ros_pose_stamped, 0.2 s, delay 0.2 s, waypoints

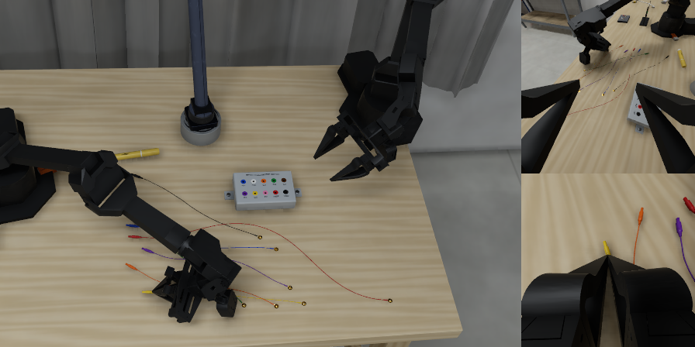R 419 -202 13, -35 -61 -71, -87 49 2, 0. L 328 179 217, 18 -84 -52, -98 -15 -9, 66. Camera 1126 -338 1402, -55 25 -80, 30 95 9
right_pose: {position: {x: 0.4194, y: -0.2020, z: 0.0128}, orientation: {x: 0.471, y: -0.797, z: 0.185, w: 0.330}}
right_gripper: {position: 0.0000}
left_pose: {position: {x: 0.3275, y: 0.1793, z: 0.2171}, orientation: {x: 0.648, y: -0.583, z: 0.396, w: 0.288}}
left_gripper: {position: 0.0660}

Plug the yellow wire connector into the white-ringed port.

right_pose: {position: {x: 0.4229, y: -0.2008, z: 0.0313}, orientation: {x: 0.481, y: -0.802, z: 0.181, w: 0.302}}
right_gripper: {position: 0.0054}
left_pose: {position: {x: 0.3275, y: 0.1793, z: 0.2171}, orientation: {x: 0.649, y: -0.582, z: 0.396, w: 0.289}}
